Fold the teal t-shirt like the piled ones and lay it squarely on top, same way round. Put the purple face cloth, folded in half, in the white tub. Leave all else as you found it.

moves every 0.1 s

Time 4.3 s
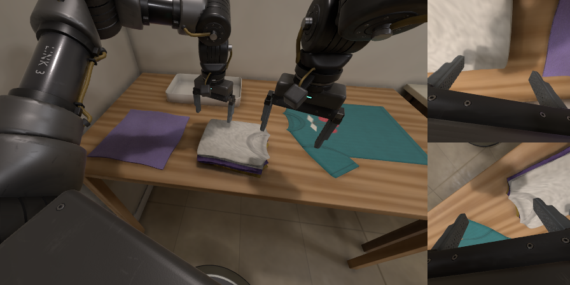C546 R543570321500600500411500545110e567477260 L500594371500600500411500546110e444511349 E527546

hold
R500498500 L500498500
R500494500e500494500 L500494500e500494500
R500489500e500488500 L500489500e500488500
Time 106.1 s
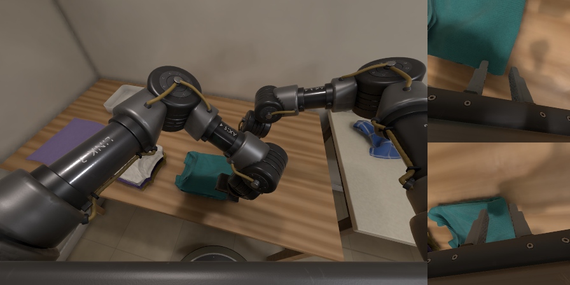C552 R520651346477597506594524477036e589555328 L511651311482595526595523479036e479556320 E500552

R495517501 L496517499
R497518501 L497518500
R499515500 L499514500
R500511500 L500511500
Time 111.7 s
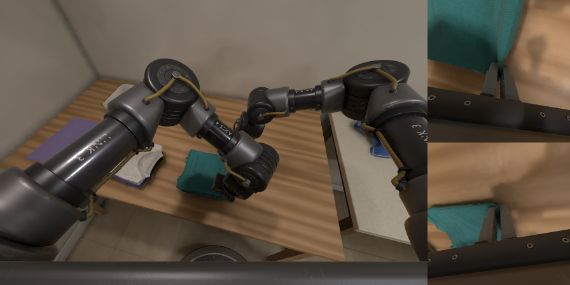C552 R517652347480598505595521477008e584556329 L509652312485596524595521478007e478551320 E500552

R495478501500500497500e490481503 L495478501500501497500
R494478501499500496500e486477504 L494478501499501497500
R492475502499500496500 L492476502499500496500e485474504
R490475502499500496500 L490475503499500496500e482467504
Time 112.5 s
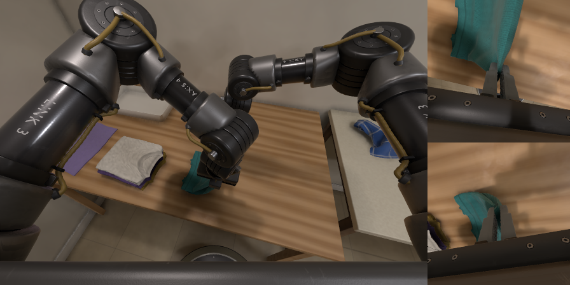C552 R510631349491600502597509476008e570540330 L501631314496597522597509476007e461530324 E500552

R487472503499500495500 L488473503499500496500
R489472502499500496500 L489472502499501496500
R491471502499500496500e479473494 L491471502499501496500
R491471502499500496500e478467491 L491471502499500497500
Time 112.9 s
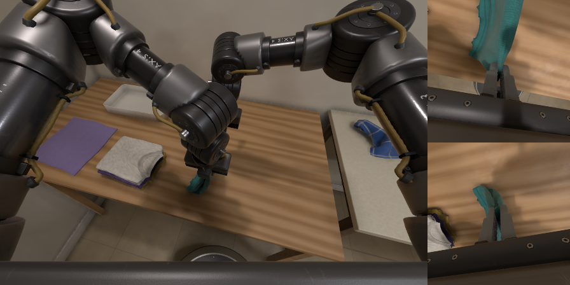C552 R505620350497600500597503476008e561530328 L496619315503598521597503476007e449521324 E500552

R491471502499500496500e479471491 L491472502499500497500
R492472502499500497500e482475491 L492473502499500497500
R493473502499500497500e482474489 L493473502499500497500
R494474502500500497500e483477489 L494474501499500498500
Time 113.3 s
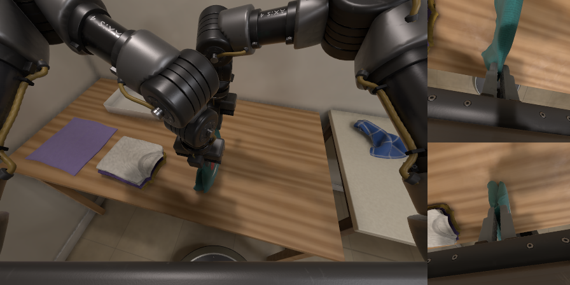C552 R502608351502600499597498476008e553519324 L493608316507598520597498476007e438512322 E500552

R494474501500500497500e485482490 L494474501499501498500
R494476500499500498500e485481489 L494476501499501498500
R495478501499500498500e485479487 L495478501499500498500
R496480501e487483489 L496480501499500498500
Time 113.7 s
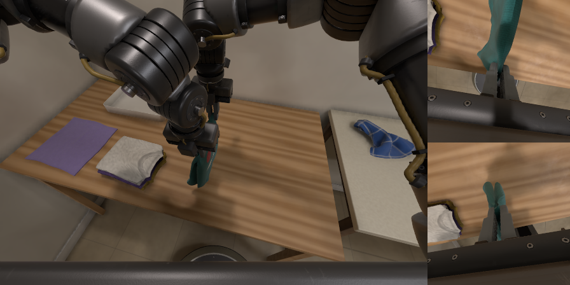C552 R499597351505600498597495476008e547510319 L491597316510598519597495475007e430505319 E500552

R497481501500500498500 L497481501
R498483501 L498483501500500499500
R498486501500500499500 L498486500500500499500
R498490500 L498489500
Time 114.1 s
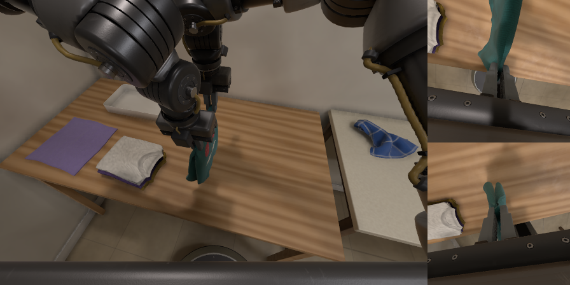C552 R498590352507600498597493476008e543506316 L489590316512598518597493475007e425501316 E500552

R499492500500500499500 L499492501
R500495500 L500496501
hold
hold
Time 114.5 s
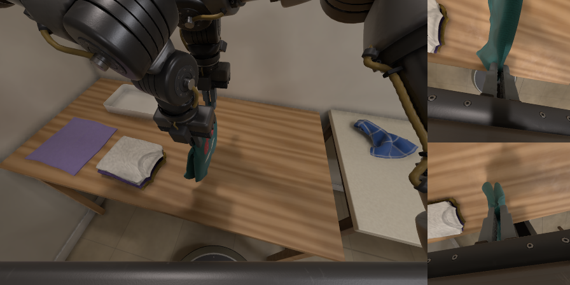C552 R498588352508600498597492476008e542504315 L489588317512598518597493475007e424500315 E500552

hold
L500500499500500499500
hold
hold
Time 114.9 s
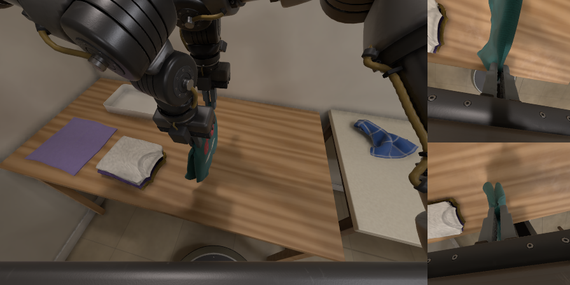C552 R498588352508600498597492476008e542504315 L489588316512598518597492475007e424500315 E500552

hold
hold
hold
hold
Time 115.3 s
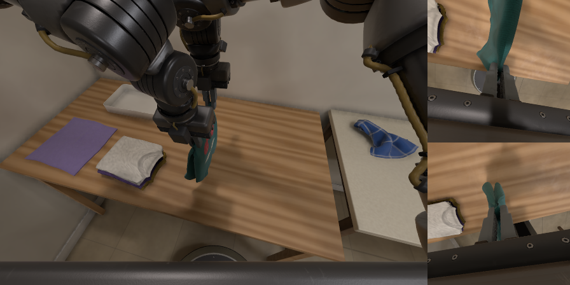C552 R498588352508600498597492476008e542504315 L489588317512598518597492475007e424500315 E500552

hold
hold
hold
hold
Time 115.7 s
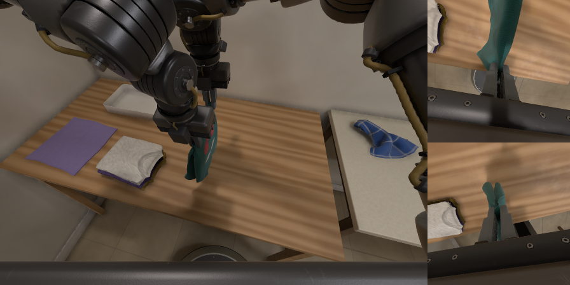C552 R498588352508600498597492476008e542504315 L489588317512598518597492475007e424500315 E500552

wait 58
R502500500 L501499500500501500500 B500500501
L502499500 B500500504
R502500500 L502500500 B500500506
R502500500500501500500 L502500500 B500500508
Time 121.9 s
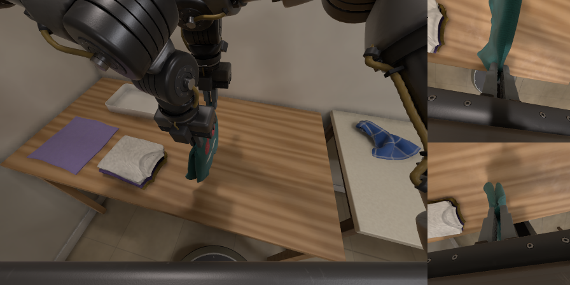C552 R499588352508600498597492476008e542504315 L490588317512598518596493474007e424500315 E500552

R504499500 L503500500500501500500 B500500510
R507499499499501500500 L505500500 B500500512
R509500499500502500500 L506500500500502500500 B500500513
R511500499500503500500 L508500500500502500500 B500500515
